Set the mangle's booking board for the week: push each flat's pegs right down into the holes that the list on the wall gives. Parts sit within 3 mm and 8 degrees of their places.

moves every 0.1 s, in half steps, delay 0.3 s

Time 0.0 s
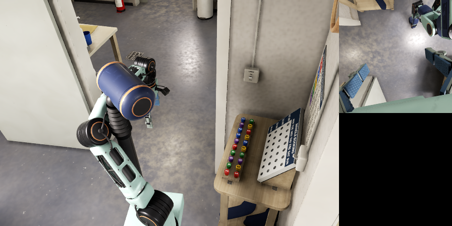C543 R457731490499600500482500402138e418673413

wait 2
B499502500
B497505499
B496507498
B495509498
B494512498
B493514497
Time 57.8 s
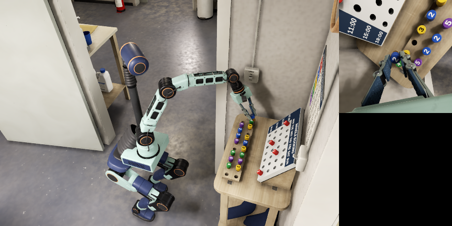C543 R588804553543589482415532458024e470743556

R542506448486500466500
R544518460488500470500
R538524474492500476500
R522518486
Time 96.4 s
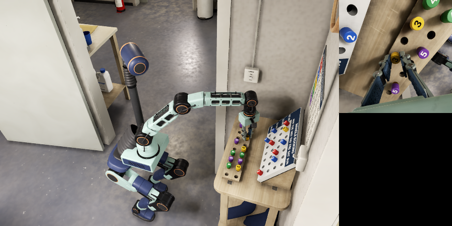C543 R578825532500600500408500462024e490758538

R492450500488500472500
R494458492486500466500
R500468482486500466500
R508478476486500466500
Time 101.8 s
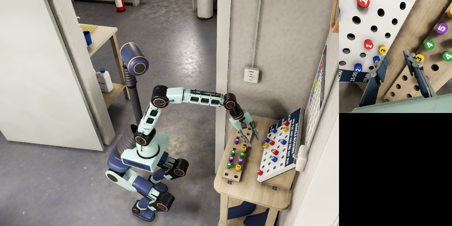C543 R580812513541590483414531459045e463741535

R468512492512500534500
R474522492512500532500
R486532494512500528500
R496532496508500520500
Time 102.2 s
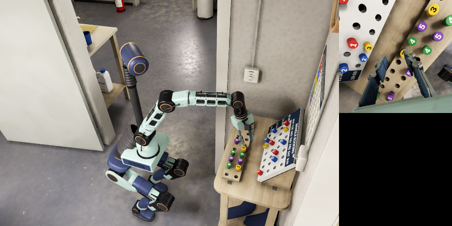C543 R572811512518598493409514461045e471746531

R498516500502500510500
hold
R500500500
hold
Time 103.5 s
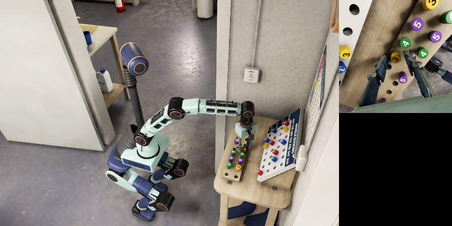C543 R570824511500600500408500461045e483755526

R500500500500500500460
R500500502500500500460
R500500502500500500460
R500498500500500500467
hold
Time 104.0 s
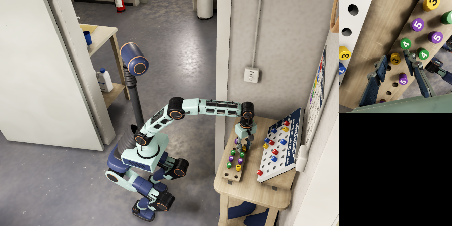C543 R570825511500600500408500461043e483755526

hold
R500486500
R500460500500500498500
R498442500496500488500
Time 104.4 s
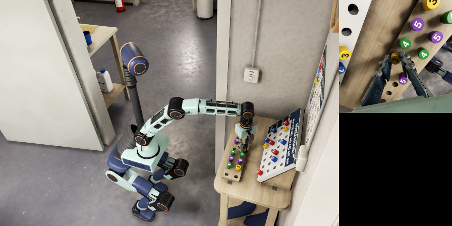C543 R570825511500600500408500461024e483755526

R494440500490500476500
R496444496486500468500
R502454486486502468500
R510464476486502468500
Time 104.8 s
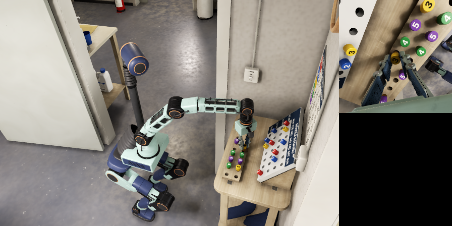C543 R570818511503600499408503461024e480753527

R518470470486500466500
R520476468486500466500
R522482466486500466500
R524486466484500466500
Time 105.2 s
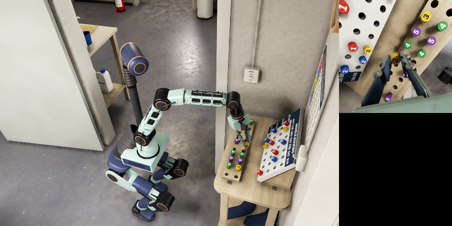C543 R570807508527596489410521460024e464742533

R524488464484500466500
R526492466486500466500
R530498466486500466500
R532508468486500468500
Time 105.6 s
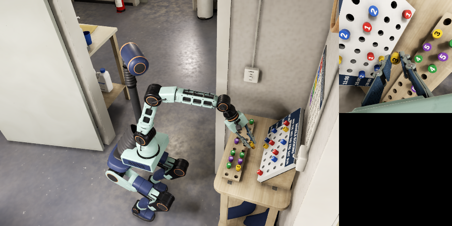C543 R575803500550584479418538457024e454738536

R534518476488500472500
R526520486492500480500
R514510496
hold
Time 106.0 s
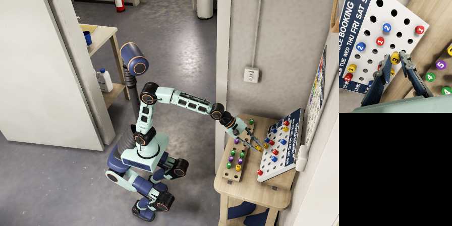C543 R582803493569566471430553452024e450736538

hold
hold
R512512492
R526522488502500500500
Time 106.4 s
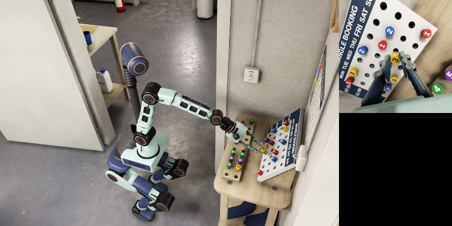C543 R585806491575558468435557450024e452737538

R530526488
R524518490
R522516490
R520518490
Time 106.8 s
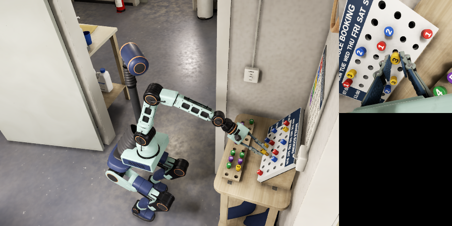C543 R588808490575559469434557450024e456738536

R524522488
R528526486
R522522488
R514514492
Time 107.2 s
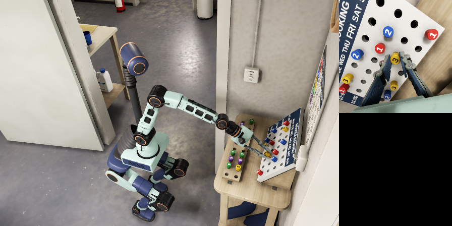C543 R592811488575559469435557450024e460740535

R506508496
R500504498
R498502500
hold
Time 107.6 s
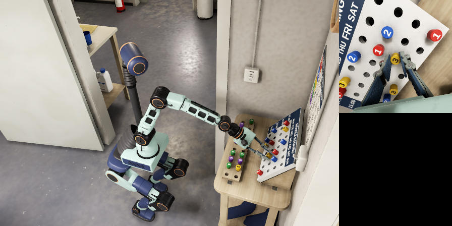C543 R595813487575559469435557450024e463741534

hold
R500502498500500500521
hold
R500502500
hold
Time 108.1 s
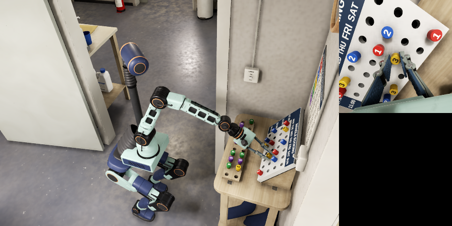C543 R595813487575558469435557450024e463741534

hold
hold
R490492504502500502500
R474478510502500506500
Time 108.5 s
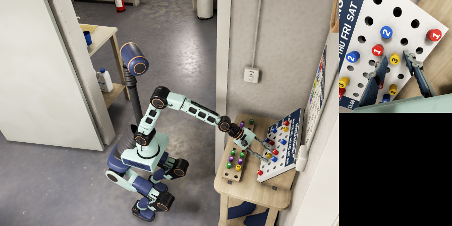C543 R595814487575559469435557450045e463741534

R460470510504502516500
R452474506510500526500e470492482
R450482498514500532500e482498474
R448490490514500534500
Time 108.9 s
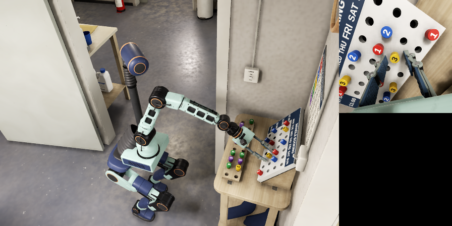C543 R592812488574560469434556451045e460740534

R450498490514498534500
R450502484514500532500
R450504482514500534500
R450506482514500534500
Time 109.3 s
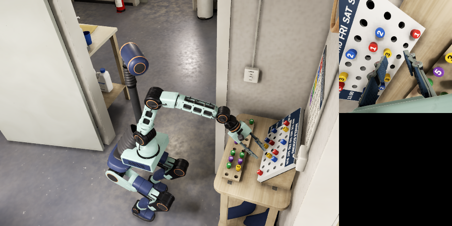C543 R581807488559577475422545455045e456739530

R450508480514500534500
R450510480514500534500
R454518480514500534500
R456524482514500534500
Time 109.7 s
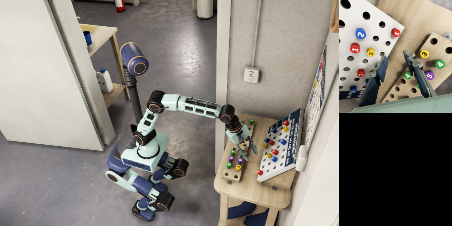C543 R570807485538591484414529459045e460742525

R466534486514500532500
R478542490510500528500
R490536494506500520500
R498518498
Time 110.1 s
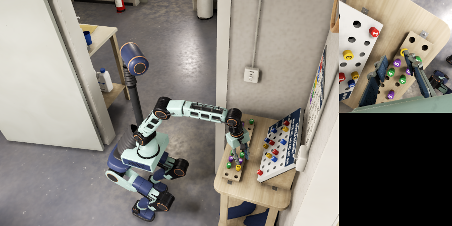C543 R560810481514599494409511461045e468748518

hold
R500500500500500500500
hold
hold
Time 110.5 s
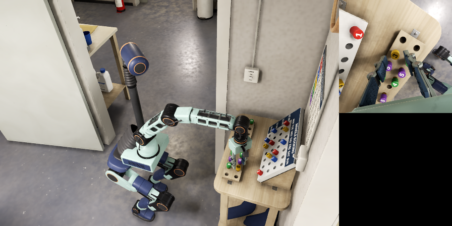C543 R557817480500600500408500461045e476754514

R500518502
R500536502
R502536500
R502526500
R500514500
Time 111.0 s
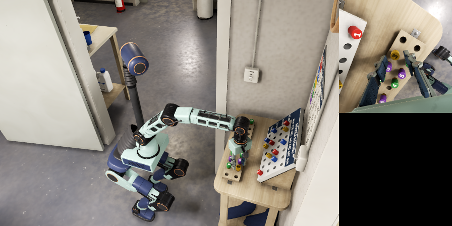C543 R557820480500600500408500461045e476754514

R500504500
hold
hold
R500500500500500500460
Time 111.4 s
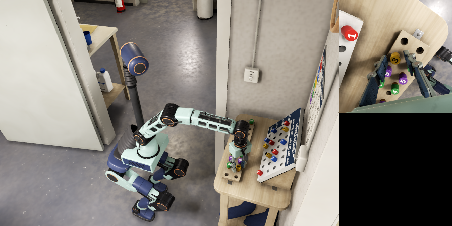C543 R557824480500600500408500461045e475754514

R500500500500500500460
R500500500500500500460
R500500500500500500467
hold
hold
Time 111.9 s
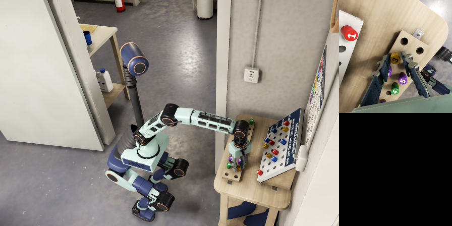C543 R557824480500600500408500461026e475754514

R500486500
R498458502500500498500
R500434502496500488500
R504422502490500476500
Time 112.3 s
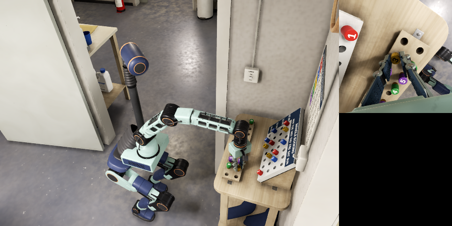C543 R557824480500600500408500461024e475754514

R514424502486500468500
R528432500486500466500
R542442500486500466500
R550448496486500466500
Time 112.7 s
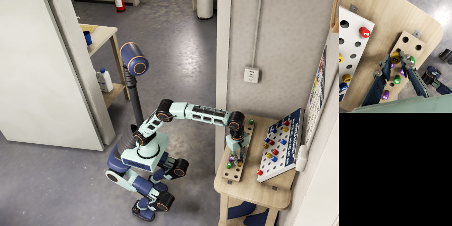C543 R558810480512599495408509461024e470749517

R554452496486500466500
R554454494486502466500
R554456496486500466500
R556456496486500464500
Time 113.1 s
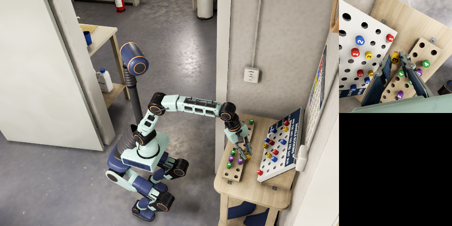C543 R567798480537592485413528459024e461743524

R558462494486500464500
R562470490486500464500
R560486486486500468500
R554506486488500474500
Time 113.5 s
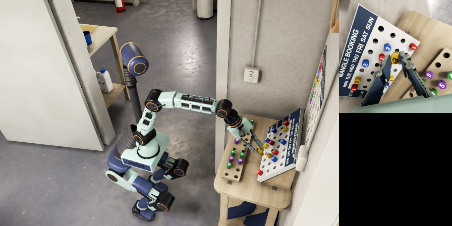C543 R580788479559577476423545456024e457740527

R540514490492500482500
R518510494
R502502500500500498500
hold
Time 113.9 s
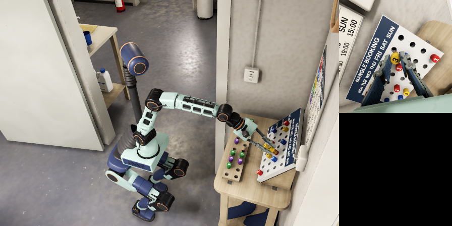C543 R592787476574560469433556451024e457740528

R500500500
R506504496
R518516492
R526522490e522514480
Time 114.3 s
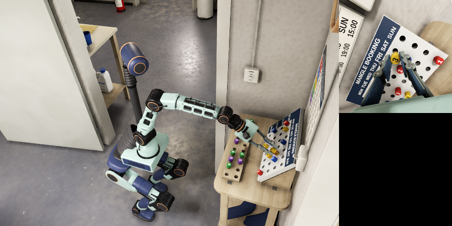C543 R593788475575559469435557450024e458740528

R526520490500500498500
R522516490
R522516492
R522520490
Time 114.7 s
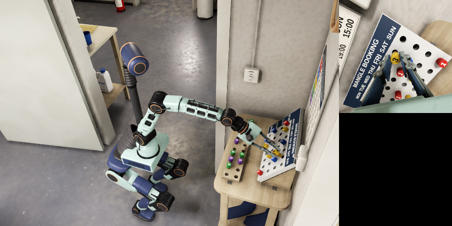C543 R597791474575559469434557451024e461742526

R526524488
R526524488
R520520490
R508512496
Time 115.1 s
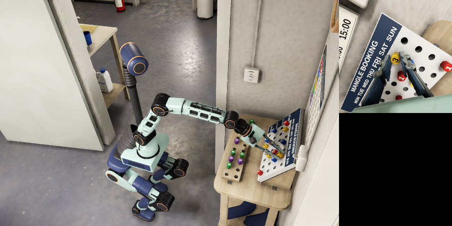C543 R601793472575558469435558450024e465744523

R502506498
R498504500
hold
hold
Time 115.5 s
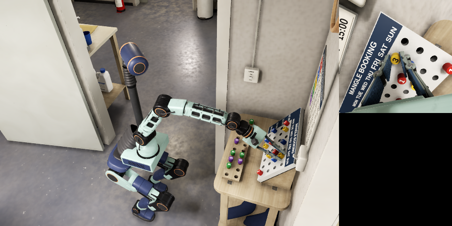C543 R603794472575558469435558450024e467746522

R500502500500500502521
hold
hold
hold
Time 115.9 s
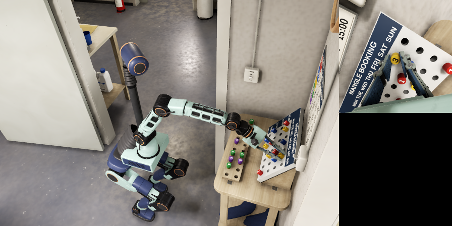C543 R603794472576558469435558450024e466746523

hold
hold
R496498502
R478484510502500504500
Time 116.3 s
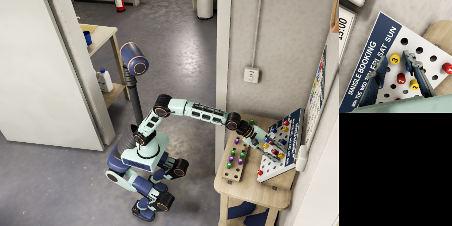C543 R603795472575558469435557450045e467746523

R460470524504500508500
R458474554506500514500
R468494584510500522500
R482510600512500528500
R492518602512500528500
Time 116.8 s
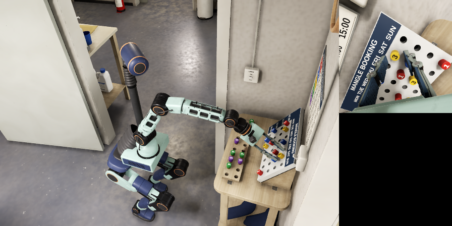C543 R598791474573561470433556451045e463743525

R498526602512500528500
R498526602512500528500
R496526602512500528500
R496524602512500526500
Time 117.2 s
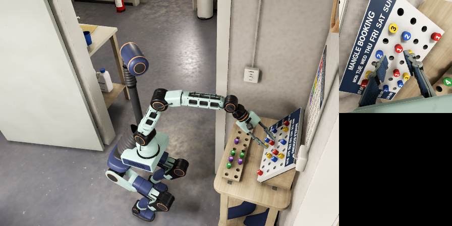C543 R593792494561575475424547455045e464742531

R498526602512500528500
R498526602512498528500
R498526600512498526500
R496526600512500526500
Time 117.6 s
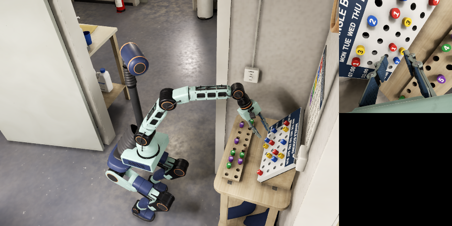C543 R592797516545588482416534459045e473746535

R498528600512500528500
R498528596512500526500
R498528576510500520500
R498526552506500516500
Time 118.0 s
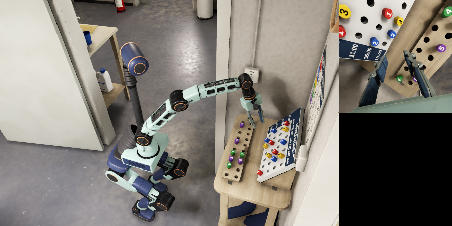C543 R592802539526596490410520461045e488756541

R498520530504498510500e564596542
R498514514e536558524
R498502502502500502500e508520508
Re500500500
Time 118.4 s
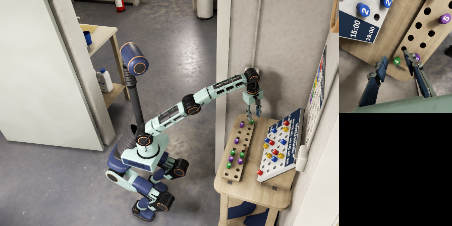C543 R591808556510599496408508462045e504774551

hold
hold
hold
Re510522510
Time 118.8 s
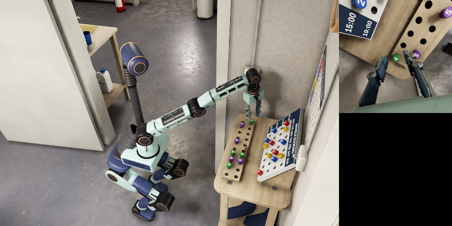C543 R591809558508600497408506461045e509782554

hold
Re510516510
R500500500e506506504
R502500500e502500502
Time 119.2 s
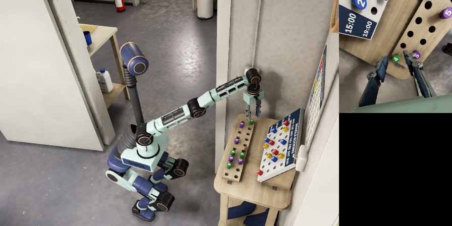C543 R591809557508600497408506461045e509783555

hold
hold
hold
R500492500e500492500
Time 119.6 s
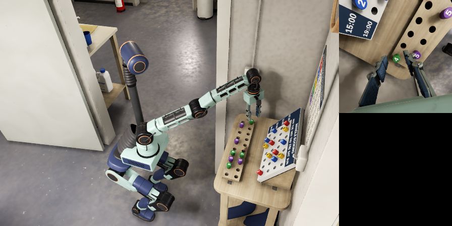C543 R591809558508600497408506461045e511785556

R500478500e500478500
R500464498e500462498
R500458498e498454496
R500462500e502464502
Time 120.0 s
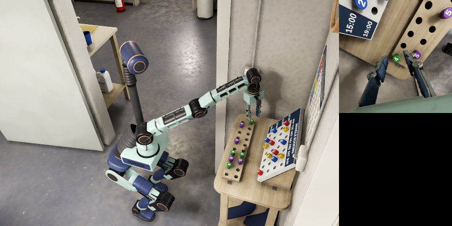C543 R591809558507600497408506461045e511784556

R502476500e504480504
Re502494502
hold
hold
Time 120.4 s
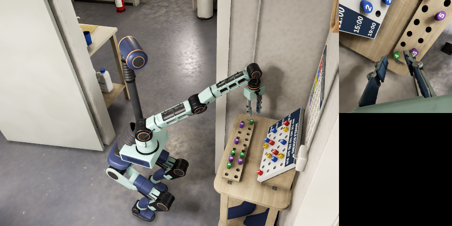C543 R591800557508600497408506461045e511775556

hold
hold
R500500502
R502504506
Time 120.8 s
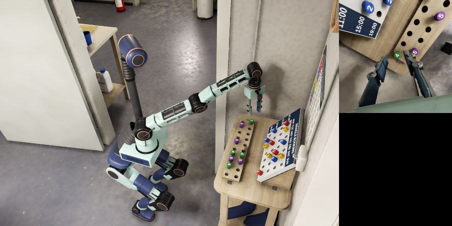C543 R591799558508600497408506461045e511775556

R506514512498498502500
R508526518498496504500e488480490
R506536520500496504500e490478490
R506546520502498504500e488470492
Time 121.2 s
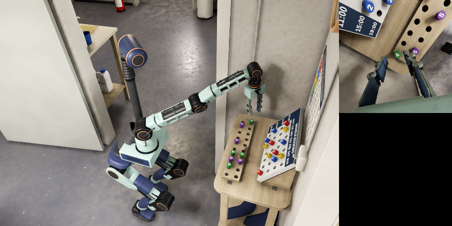C543 R592800558508600497408506461045e511775556

R502562518500500508500e486472494
R494570512496506512500e490484504
R484564510492510516500e502504514
R484546506490508514500e508514518
